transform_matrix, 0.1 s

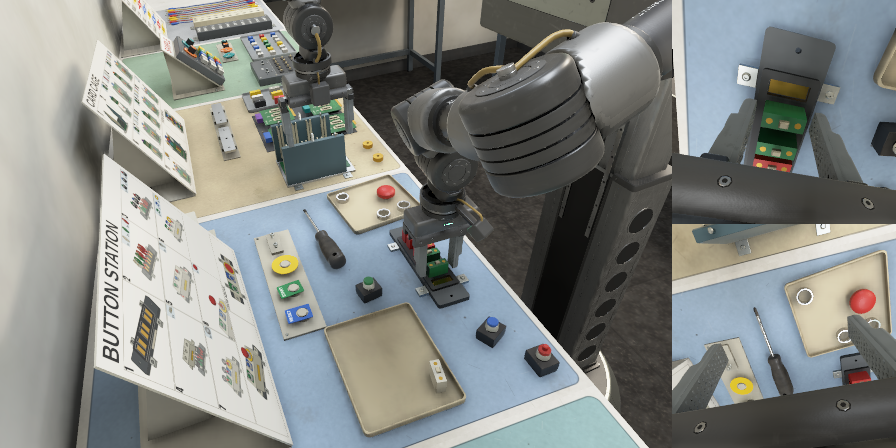R 467 -196 171, 0 0 -100, -100 7 0, 110. L 377 105 35, 0 0 -100, 100 -7 0, 50. Base. Camera 723 616 617, -25 -74 -62, -92 37 -8
right matrix: -0.068 -0.998 0.000 0.467 -0.998 0.068 -0.001 -0.196 0.001 0.000 -1.000 0.171; gripper: 0.110
left matrix: 0.071 0.998 0.002 0.377 0.998 -0.071 -0.001 0.105 -0.001 0.003 -1.000 0.035; gripper: 0.050
base: 0.000 0.000 0.000

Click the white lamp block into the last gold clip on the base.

left matrix: 0.070 0.998 0.002 0.376 0.998 -0.070 -0.002 0.106 -0.002 0.002 -1.000 0.044
